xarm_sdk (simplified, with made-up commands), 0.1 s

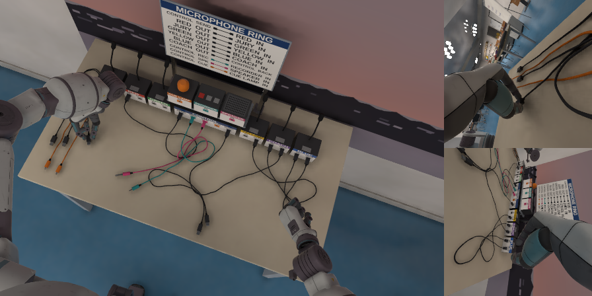R 559 -439 216, 62 -35 -71, 49 87 0, 11, tips 22 36 153, 23 80 155, 9 54 93. L 595 415 29, -49 -19 -85, 55 -82 -14, 1, tips 18 -42 153, 25 -71 155, 9 -55 80. Base. Camera 218 -181 1477, 34 5 -94, 34 -94 7
right.set_servo_cartesian([559.2, -438.9, 215.7, 180.0, 45.1, 150.7])
right.set_gripper_position(78)
right.move_thumb(21.5, 36.0, 152.8)
right.move_index(23.1, 80.3, 154.8)
right.move_middle(9.0, 54.4, 92.8)
left.set_servo_cartesian([595.1, 414.6, 28.6, -170.6, 30.5, 38.7])
left.set_gripper_position(6)
left.move_thumb(17.9, -41.7, 152.8)
left.move_index(25.0, -71.4, 154.6)
left.move_middle(8.7, -54.5, 79.5)
base.move(0.0, 0.0, 0.0)

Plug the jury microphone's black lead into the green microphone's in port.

right.set_servo_cartesian([558.5, -439.1, 215.2, 180.0, 45.1, 150.7])
right.set_gripper_position(80)
right.move_thumb(21.7, 35.8, 152.9)
right.move_index(23.0, 80.2, 154.7)
right.move_middle(9.0, 54.4, 93.0)
left.set_servo_cartesian([592.4, 411.1, 42.7, -170.3, 30.8, 45.3])
left.set_gripper_position(0)
left.move_thumb(23.5, -54.2, 149.3)
left.move_index(25.9, -61.0, 151.1)
left.move_middle(8.7, -56.4, 78.1)
base.move(0.0, -0.1, 0.0)
